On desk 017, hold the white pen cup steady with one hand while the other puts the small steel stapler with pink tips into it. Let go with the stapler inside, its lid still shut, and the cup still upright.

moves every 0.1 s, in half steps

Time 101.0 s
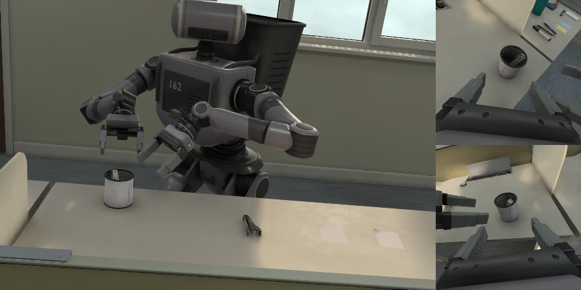C518 R442626587513547413401501486094e398626690 L464627567437562453437494577093e567599572

L504512510478520500500
L502506506486510502500
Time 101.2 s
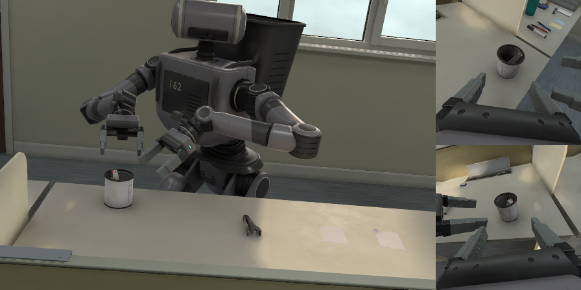C518 R442626587513547413401501486094e398626690 L465628568434558453442500581093e569599573

hold
L500502500500500500500
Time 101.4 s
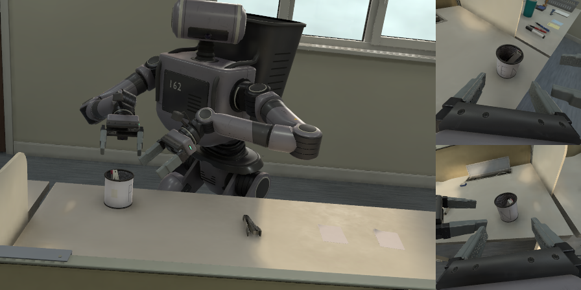C518 R442626587513547413401501486094e398626690 L465628568433557452442501582093e570600574

hold
hold
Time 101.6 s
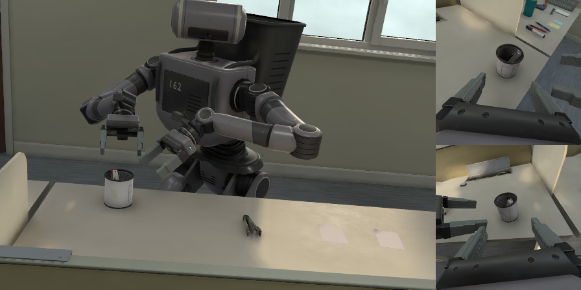C518 R442626587513547413401501486094e398626690 L465628568433557452442500582093e570600574

L492506492
L482516484
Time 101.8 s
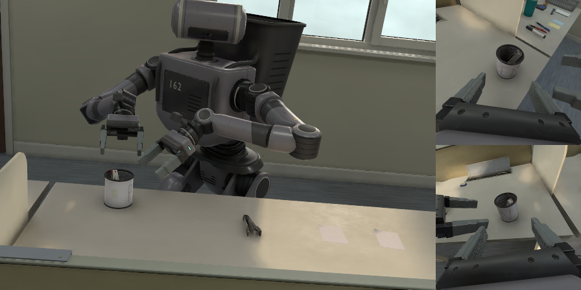C518 R442626587513547413401501486094e398626690 L463629567433557452442500581093e569600573

L470530474
L460536468
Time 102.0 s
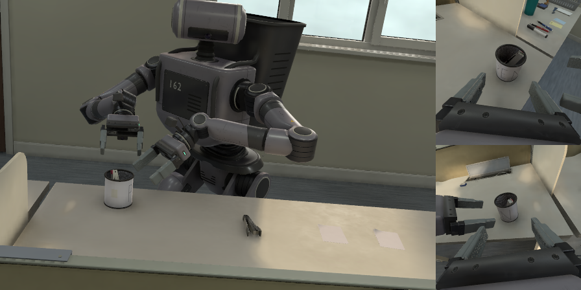C518 R442626587513547413401501486094e398626690 L460632564433557452442500581093e567602573

L454540464e458518490
L452542462e458516490
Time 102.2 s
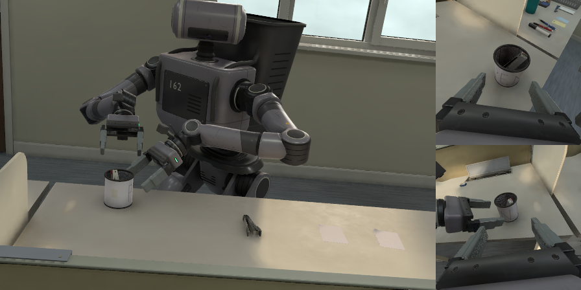C518 R442626587513547413401501486094e398626690 L455637560433557452442500581093e563604572

R500500500 L454532464
L458526470
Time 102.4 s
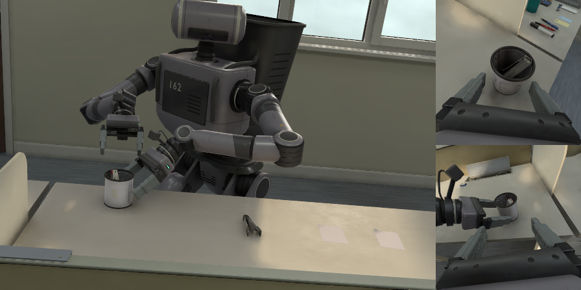C518 R442626587513547413401501486094e398627690 L450640556433557452442500581093e558606571

L468518478
L478512484
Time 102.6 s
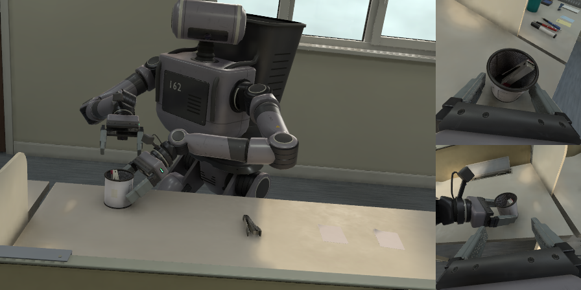C518 R442626587513547413401501486094e398627690 L447642554433557452442500581093e555607571

L488506490
hold
